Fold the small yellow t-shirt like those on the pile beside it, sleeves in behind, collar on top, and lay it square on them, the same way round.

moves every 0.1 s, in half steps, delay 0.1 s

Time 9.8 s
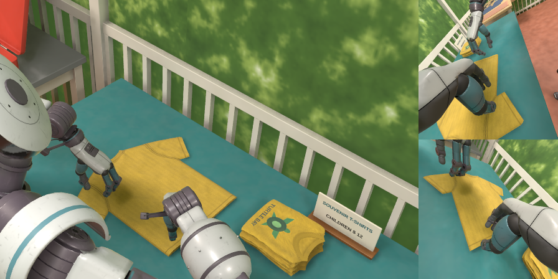C541 R490831524501600500495500600038t522529653i530587655m506587655e545782396 L430826556500600500404500528045t521475653i530409655m506410654e297762597

R496526501500498500500 L479538494500512500500
R496524501500498500500 L483536495500512500500
R494522501500498500500 L485536493500512502500
R496520501500498500500 L489532496500510500500
R498520502 L490530498500508500500
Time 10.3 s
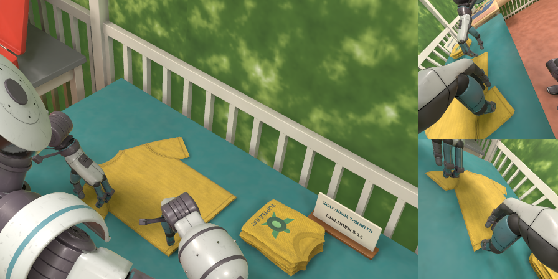C541 R488838524500600500493500600038t522529653i530587655m506587655e544785396 L425836554500600500408500539045t521475653i530409655m506410654e294763595

R498514502 L492520499500506500500
L496510497
R500500500
hold
hold
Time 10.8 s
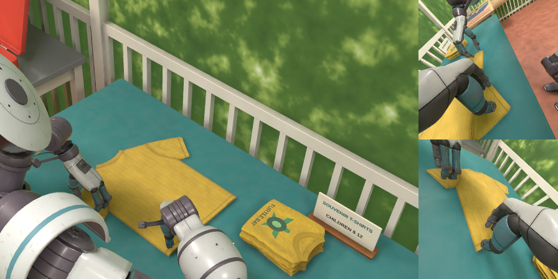C541 R488841524500600500492500600038t522529653i530587655m506587655e543786397 L423841554500600501410500543045t521475653i530409655m506410654e293764595

hold
hold
L502498500
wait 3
R500502500 L500502500
R500504500 L498506502
R498508500 L495508503
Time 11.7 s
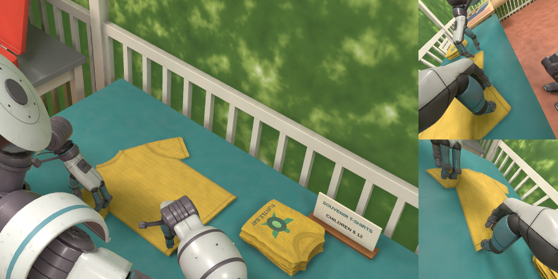C541 R488841524500600500492500600038t522529653i530587655m506587655e543786396 L423841554500600500410500543045t521475653i530409655m506410654e293765595

R498510500 L493510503
R498510500 L493510503498500500500e498492500
R500510500 L493512503
R500510500500498500500 L493510505
R500510498 L493510503
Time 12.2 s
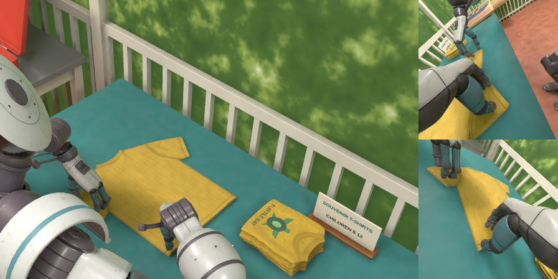C541 R488844524500600500492500600038t522529653i530587655m506587655e542788396 L422844555500600500409500543045t521475653i530409655m506410654e292764594

R498510498 L493510503
R498508500 L496510501
hold
R500502500
hold
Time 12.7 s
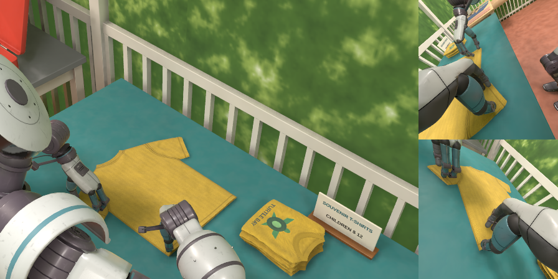C541 R487845524500600500491500600038t522529653i530587655m506587655e542788396 L421845555500600500409500542045t521475653i530409655m506410654e291764594

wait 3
R500502500 L500502500
R500504500 L500504500
R500506500 L498506500
R500506500 L500506500
R500506500 L500506500
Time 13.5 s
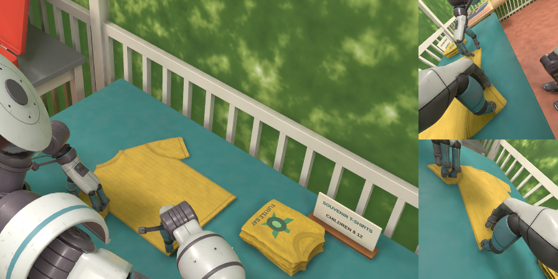C541 R487846524500600500491500600038t522529653i530587655m506587655e542788396 L421846555500600500410500543045t521475653i530409655m506410654e291764594

R500506500 L500504500
R500506500 L500504500
R500506500 L500506500
R500508500 L500506500
L500506502
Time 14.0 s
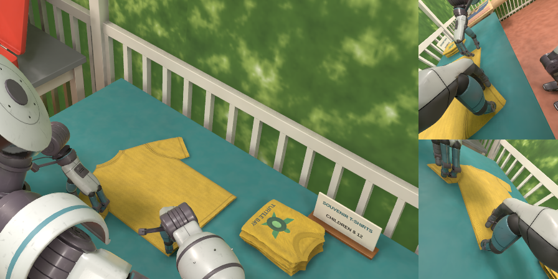C541 R487847524500600500491500600038t522529653i530586655m506587654e542789396 L421847555500600500409500543045t521475653i530409655m506410654e292764594

R500506500 L500506502
Rt500501500 Lm500499500
Ri501500500
hold
Rt500502500i501499500m500499500 Lt500499500i500501500m499500500
R500506502t500503500i500498500 Lt500498500
Rt501507499i500495499m500498500 Lt501492499i500505499m500502500
R501506504t501513497i499491498m500496499 Lt501484497i500510498m501505499
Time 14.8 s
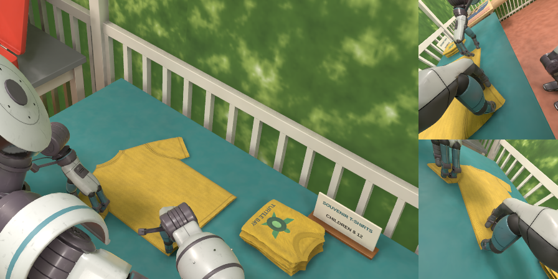C541 R487847524500600500492500600033t521531653i530584654m506585654e542789396 L421847555500600500410500543042t521473653i530410654m505410654e292764594

R501506506t502519495i499488497m500494498 Lt502476494i500516497m501508498
R501504506t502519495i500488497m500493498 Lt502479494i500514497m500508498
R501504504t501514496i500490498m500494499 L500504500t501486496i500510498m500507499
R501504504t500509497i500493498m500495499 Lt501492498i500507498m500506499
R499502506t500505499i500495499m500496500 L500504500i500506499m500506500
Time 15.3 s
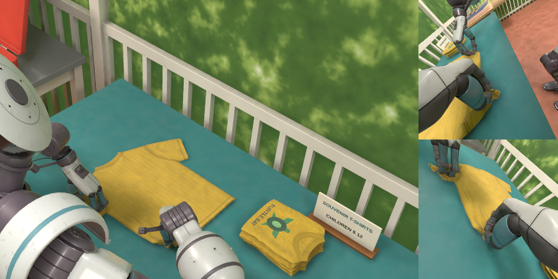C541 R487848526500600500491500600000t523554648i530570651m506577652e542790397 L421848555500600500410500543004t523448647i530427651m506420652e292765594

R499504506m500497500 Lt500494499i500506499m500505500
R499504506t500504499i500495499m500497500 L500504500t500493499i500507499m500505500
R501504504t501505499i500494499m500497500 Lt500492498i500508498m500505499
R501504506t501506498i500494498m500497500 Lt501491497i500510497m500505499
R501506506t501508498i500493498m500497500 L500506500500502502500t501490497
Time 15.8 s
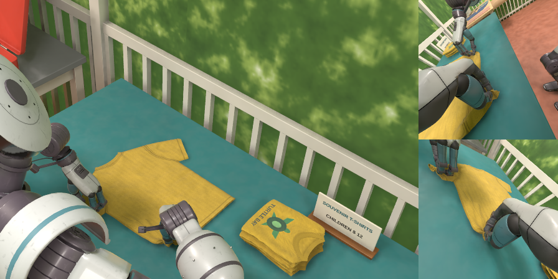C541 R487848527500600500491500600000t522554648i530568652m506571651e542791399 L421848555501600500409501543000t523447649i530428652m506427652e292765594

R499506506t501510497i499492498m500497500 Li500511497m500503500
R499506504t502511496i499491497m500498500 Lt501489496m500503500
R501506504t502512496i499490497m500497500 Lt501488495i499512496m500504499
R501506504t502513495 L498506502t501487495i499512496
Ri500490496 Li499513496m500503499
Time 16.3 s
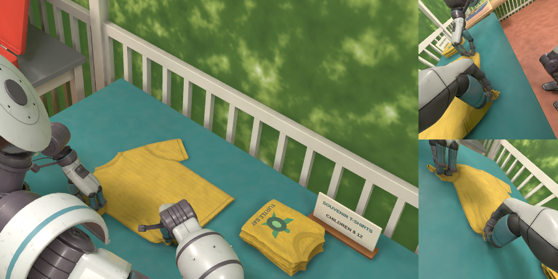C541 R487848528500600500491500600000t522554649i529567652m506568652e542792400 L421848555500600499410500543000t523447649i530429653m506430652e292765594

Rt503514495i500489496m500497499 L500506502t501486495
Lm500503500
R500506500 L500506502t502485494i500514495
Rt503515494i500488495 Lm500503499
Rm500498499 L500506502t502484494i500515495m500503499
R500506500
hold
Rm500498500 Lt502483494m501503499
R500506500 Li499516494
Rt502515494 Lt502483493m500504499
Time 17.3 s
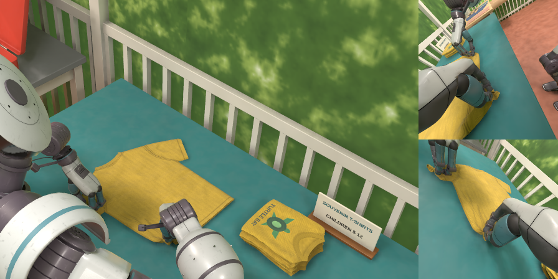C541 R487848528500600500492500600000t522555650i530566653m506565651e542792400 L421848555500600499410500543000t522447650i530429654m506433652e292765594

hold
L500506502t502483493
R502502502498500502500i499487495 L501498504500500502500i500517494
R502498502493500505500 L505490507497502504500
R503496505491500506500t502515494m500498499 L509480508495504505500t502482493
R505492505490502508500t502515494 L508472510493506507500i499517493m501503499
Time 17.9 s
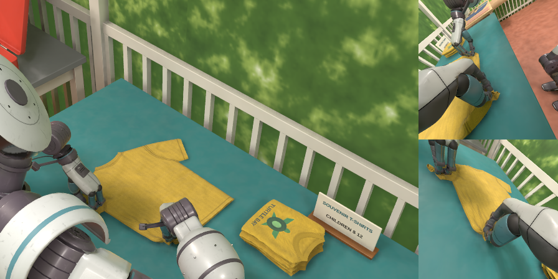C541 R487847528499600498491501600000t522555650i531567653m506565652e542791401 L421847556499600499410500544000t521446650i530429655m506435652e292765594

R505488505490502508500 L510468510493506507500
R505488505490500508500t502515494 L512468512490506508500i499518493
R505488505490500508500m501498499 L513470517490506508500t504484493m500503498
R509488508488500510500i499486494 L517470519490508508500
R508486510488500510500t500491503i499502501m500505503 L520468522488508508500
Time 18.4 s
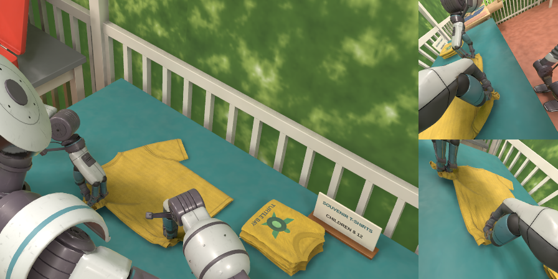C541 R488845529492599490492509599000t522556650i531567654m506564652e544790405 L423839558493599492413498548000t520444650i531430655m507436652e297764597

R507490507491500506500t500495503i499499501m499501503 L515476517m500503499
Ri499497501m499499503
Rt500501501i500495500m500496500
Rt500503500i500494499m500495499 Lt504484493
Rt501505498i500495498m500498499 L500500500
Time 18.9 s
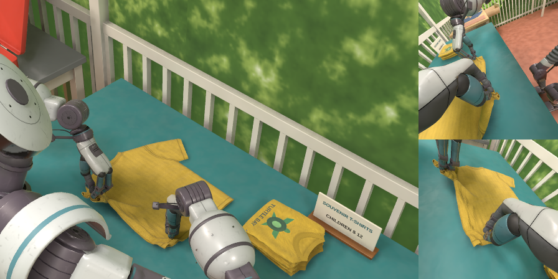C541 R489843530487598484491515598000t521550653i530566655m506564655e545789409 L426834561489598487414497552000t520444650i531431655m506436652e301764599

Rt501504499m500500499
Rt500502499i500498499m500501500
Rt500504499i500497499 L500500500
hold
Rt501504499
Rt501503499i499497499
L500500500
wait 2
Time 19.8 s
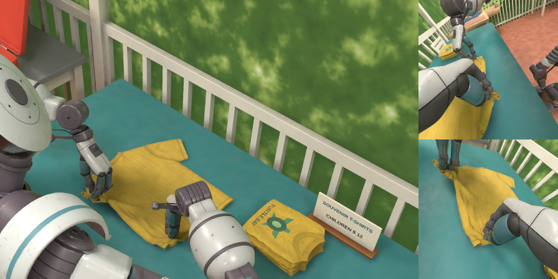C541 R489843530487598484491515598000t521551653i530565655m506563654e545789408 L426834561489598487414497552000t520444650i531431654m506436652e301764599

Ri500496499
Ri500497499
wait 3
R498496500502494500500t500503499
R496494499504488499500t500498500i500502500m500505501
R496490497504486499500t500483501i501517501m500513500
R494490497504484499500t501475501i501528501m500527501
R494490499506482499500t500471500i500523500m500529500
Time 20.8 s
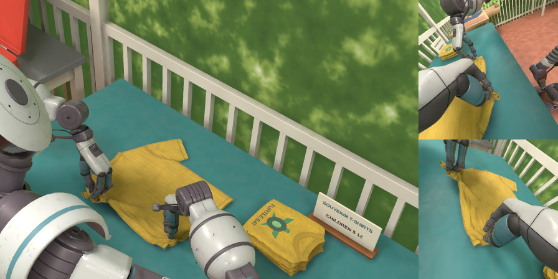C541 R488842530489598485484513598012t521542654i530575656m505573654e545788408 L426834561489598487414497552000t520444650i531431654m506436652e301764599

R492492499506480499500i499516499m500519500
R493492497506478499500t500491499
R493492497506478499500
R490494498506478499500
R490496498506476499500
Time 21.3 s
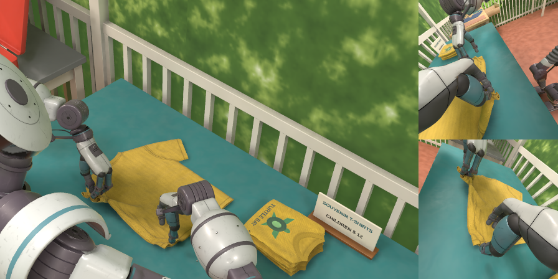C541 R486839530493599490464507593058t521519653i530597655m505597655e545787407 L426834561489598487414497552000t520444650i531431654m506436652e301764599

R489498496508476500500
R489498496508474500500
R485500495506472499500
R484502497504472499500
R482504497504472499500
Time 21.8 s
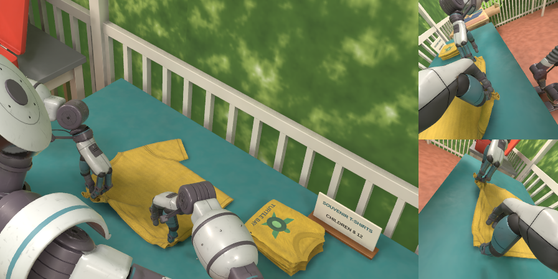C541 R483839529496600495445502584058t521518653i530597655m505597655e545786407 L426834561489598487414497552000t520444650i531431654m506436652e301764599

R482506497504470499500
R480506496505470497500
R482508497505472497500
R484508497504472499500e503500517
R488510498502474498500
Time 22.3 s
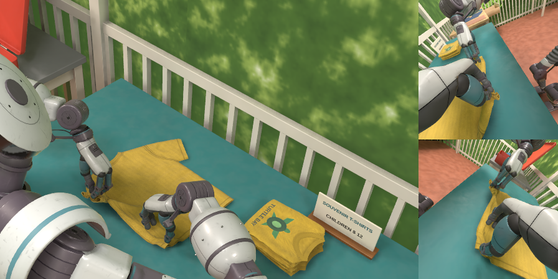C541 R479841528499600499424500565058t521518653i530597655m505597655e545788411 L426834561489598487414497552000t520444650i531431654m506436652e301764599

R490508500502480498500
R492510500502486498500
R496512499502490500500
R498514500500494500500
R498514500
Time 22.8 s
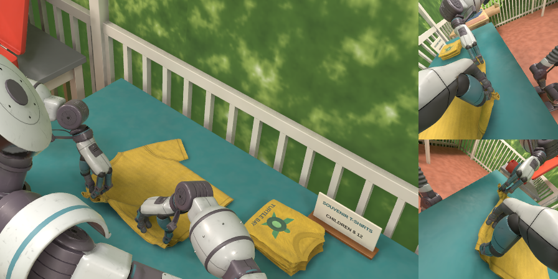C541 R477843528500600500417500555058t521518653i530597655m505597655e545789414 L426834561489598487414497552000t520444650i531431654m506436652e301764599

R498514500
hold
hold
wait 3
R500502500
R500506500
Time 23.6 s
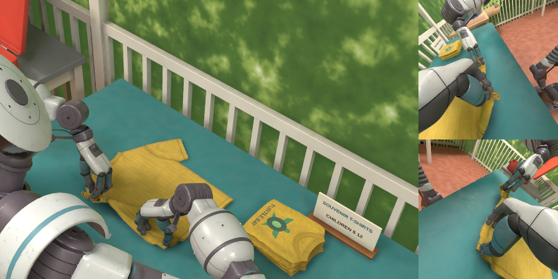C541 R477845528500600500417500555058t521518653i530597655m505597655e545790414 L426834561489598487414497552000t520444650i531431654m506436652e301764599

R500508500
R500508500
R500506500
R500506500
R500508500
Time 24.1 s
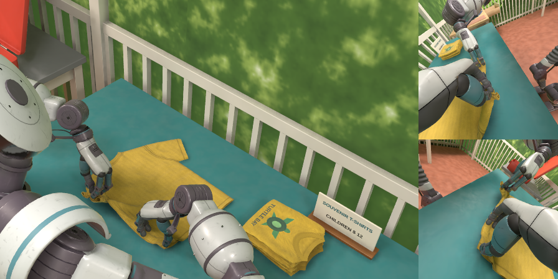C541 R477847528500600500417500555058t521518653i530597655m505597655e545790414 L426834561489598487414497552000t520444650i531431654m506436652e301764599

R500508500
Rm500501500
Rt500501500
Rm501502500
hold
Rt500502500i500498499m500499500
Rt500503500m500499500
R500508502t501509500i500494500m500498500
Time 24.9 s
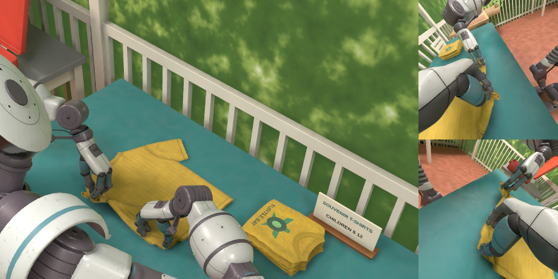C541 R477847528500600500417500555058t521518653i530596654m506597654e545791414 L426834561489598487414497552000t520444650i531431654m506436652e301764599

Rt501515499i500492500m500496500
R500506500t501518497i500489498m500494499
R500506500t501518497i500488498m500492499
Ri500491499m500493500
R500506500t500505500m500495500
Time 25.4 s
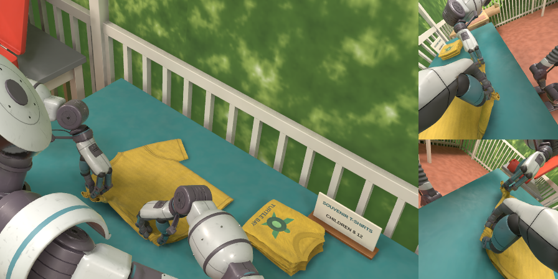C541 R477848528500600500417500555024t522540650i530581653m506588653e545791414 L426834561489598487414497552000t520442649i531435653m506435653e301764599

R498506500t500499501m500496501
Rt499497502i500500501
R500506500t500496501
Rt500495501i500502501
R500508500t499492502i500505501m500502501
Rt499491502i500507501
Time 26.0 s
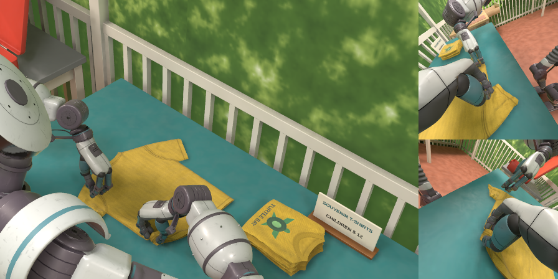C541 R476847529500600501417500555023t522539651i530579653m506584654e544791414 L426834561489598487414497552000t520442649i531434653m506435653e301764599

Rt499491501i500507501m500503501 Lt504489495i498511495m500503498
Rt500491501i500506501 Lt503496498i499506498m500501500
Rt500492501m500503501 Lt502503501i500501500m499498501
R500506500t500493501i500504501 Lt501509502i500498501m499496502
Rt500499501i500501501m500500501 Li500498501
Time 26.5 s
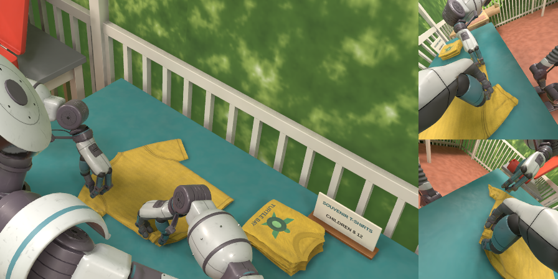C541 R476847529500600501417500555035t521531653i530586654m506586654e544791415 L426834561489598487414497552000t520443649i531433654m506434653e301764599

Rt501503500i500499500 Lm500498501
Rt501509499i500495499m500498500 Lt501498500i500502499m500501500
Rt501515497i500491498m500496499 Lt500504501i500502500m500503500
Rt501515497i500491498m500495499 Lt500502501i500503500m500504500
Rt501515496i500491498m500494498 Lt500502501
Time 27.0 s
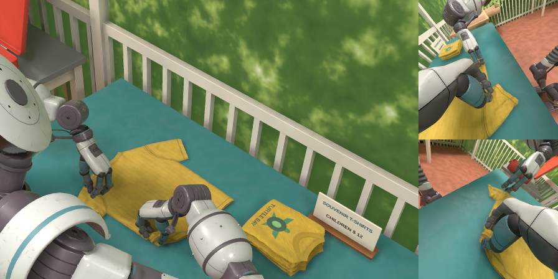C541 R476847529500600500417500555022t522539652i530580653m506583654e544791415 L426834561489598487414497552000t520451652i531433655m505433655e301764599

R498506500t501513496i500491497m500494498 Lt501500501
Rt501511497i500492498m500494499 Lt501499501i499501500m501501500
R498504502t501506499 Lt501498501i499501500
R500506502t501504499i500496499 Lt501497501
R500506500t500502500i500497500 Lt501495498i500505498m500502499
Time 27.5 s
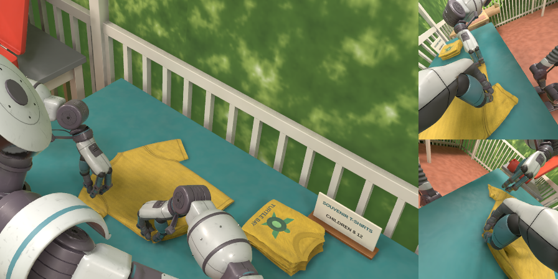C541 R476848529500600500417500555004t523550649i530573652m506576652e544792415 L426834561489598487414497552000t521452653i530435655m506436655e301764599

Rt500499501i500499501m500500501 Lt502485495i499511496m500505498
Lt502485494
R500508500t500501500i500498500m500499501 Lt501491497i499507497m500502499
Rt500504499i500497499m500498500 Lt501499499i500501499m500499500
R498508500t501509497i500494498m500496499 Lt501500499i501501499
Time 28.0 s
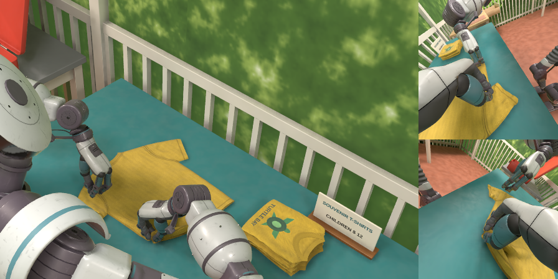C541 R476848529500600501417500555004t522549650i530571653m506575653e544792415 L426834561489598487414497552000t520449652i529436655m506438653e301764599

R498506502t501513496i500492497m500495499
Rt501515495i500490497m500495499
Rt502515494i500489496m500495498
R498508500t502516494i499488496m500495498
hold
R498506500
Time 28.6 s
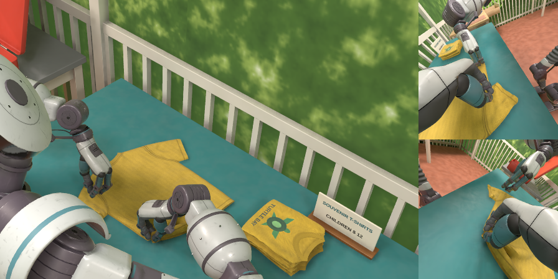C541 R475848529500600500417500555000t522550651i530571653m506571652e544792415 L426834561489598487414497552000t521450652i531436654m506438653e301764599

Rt502517494i500488496m500495499
Lt501498500
Ri500487495
Rt502518493i500486495m501495498
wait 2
Rm500494498 Lt501497500i499503500
Rt501519493 Lt501501500i499499500m500496501
L499502496502498498500t500514502i500485502m500486502
L497502493502494498500t501523502i500474501m500472502
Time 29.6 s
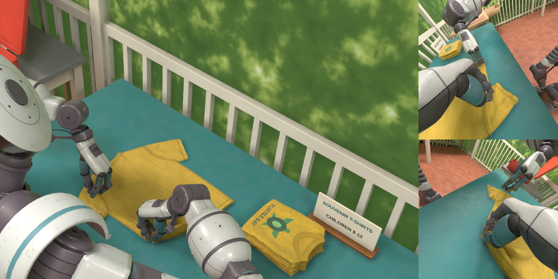C541 R475847529500600500417500555000t523550651i530570653m506570653e544792416 L426834561489598487414497552000t521450653i530435655m506436654e301764599

Ri499486495 L496502491503494496500t501527501i500472500m500470501
L496504491505494497500t500522499m500481499
Rt502520492 L496506489505492497500t500512499i500489499m500490499
Ri499485494m501494497 L498506489505492497500
L496506489505492497500
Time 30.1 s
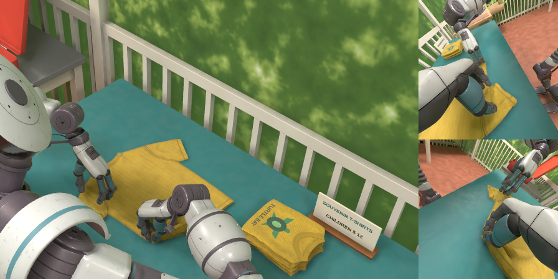C541 R475847529500600501417500555000t523550652i530570654m506570653e544792415 L425835559492599490412498547058t521482654i530404655m506403655e298764598

L496508491505490497500
L496510491507490497500
L496510491507490495500
L498510489505492495500
L498510491505490495500
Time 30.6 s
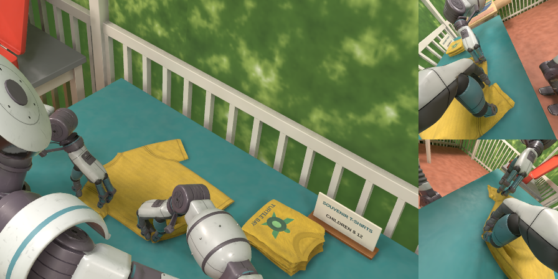C541 R475847529500600500417500555000t523550652i530570654m506570653e544792416 L424837556496600494408498539062t521483654i530401655m506401655e294763596

R500508500 L497512493507490497500
L495512493507490497500
L497512493507492495500
L497512493505492497500
L499512496
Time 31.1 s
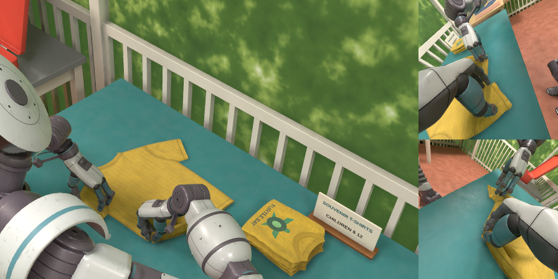C541 R475847529500600500417500555000t523550652i530570654m506570653e544792416 L424840555499600499405499531062t521483654i530401655m506401655e292764594

L500512498500496500500
L500514498
L498514498500498500500
L498514500500498500500
L500512500
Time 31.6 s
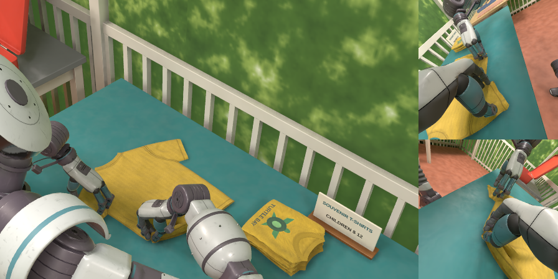C541 R475847529500600500417500555000t523550652i530570654m506570653e544792416 L423843554500600500404500528062t521483654i530401655m506401655e292765594

L500512500500498500500
L500508500
L500504500500498500500
hold
hold
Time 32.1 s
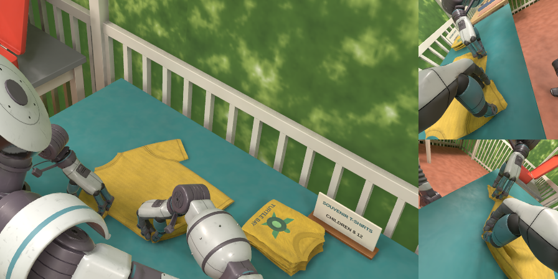C541 R475847529500600500417500555000t523550652i530570654m506570653e544792416 L423845554500600500404500527062t521483654i530401655m506401655e292766593

L500502500
L500504500
L500506500
L502506500
L502506500
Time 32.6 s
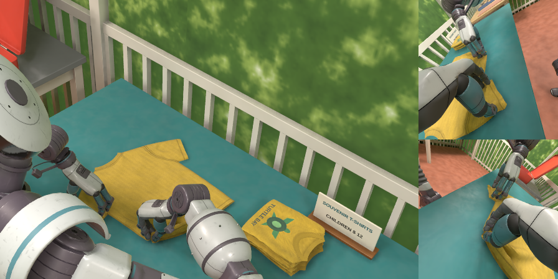C541 R475847529500600500417500555000t523550652i530570654m506570653e544792416 L423846553500600500404500526062t521483654i530401655m506401655e292767593

L502508502
L500508502
L500506500
L500506500
Lm500499500
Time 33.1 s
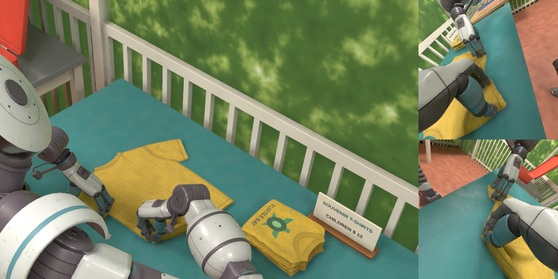C541 R475847529500600500417500555000t523550652i530570654m506570653e544792416 L423847554500600500404500527062t521484654i530401655m506401655e292767593

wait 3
Lt500499499
Lt500498499i500502499m500501500
L500506502t500497500i500502500
L502506502t500491500i500506500m500503500
L502506502t501483498i500511499m500506499
L502508502t501475496i500517498m500509499
Lt501479495i500516497m500510498
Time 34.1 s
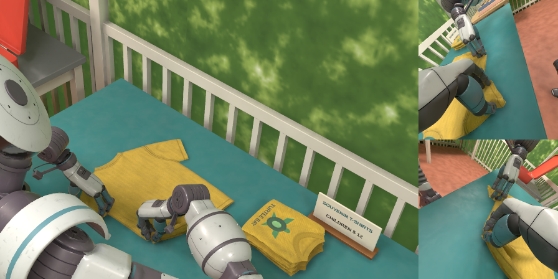C541 R475847529500600501417500555000t523550651i530570654m506570653e544792416 L424848554501600500404501527048t522474653i530407654m506405654e292768593

L502506502t501487497i500511498m500509499
Lt500497500i500505500m500507500
L501504504t499503502i500501501
L501506504t499505502m500503501
Lt499504502m500503501
